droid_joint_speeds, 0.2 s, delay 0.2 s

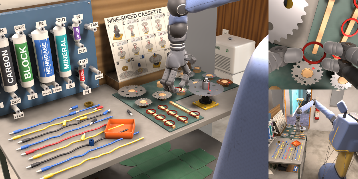R joints 126 57 -129 116 -74 13 53, 666 -411 901, 0 1 -100, -1 100 1, 30, tips 0 -28 158, 15 25 160, -15 25 160. Torso joints 582. Camera -172 675 1521, 65 -64 -41, -72 -69 -5

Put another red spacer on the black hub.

[0.36, 0.34, -0.05, 0.15, -0.34, 0.08, -0.22, 0.90, 0.000, 0.000, 0.000, 0.000, 0.000, 0.000, 0.000, 0.000, 0.000, -0.008]
